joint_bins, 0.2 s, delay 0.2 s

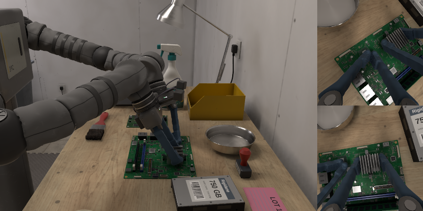R joints 61 55 -64 111 -159 98 29, 599 -302 27, 47 -6 -88, -13 -99 0, 43. L joints 70 -5 -74 66 -142 78 -5, 612 -223 19, 27 -45 -85, -78 -62 8, 0. Camera 476 -988 440, 10 93 -36, 99 -11 0

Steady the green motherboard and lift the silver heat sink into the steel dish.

128 130 129 128 130 128 127 69 128 128 128 128 128 128 128 0
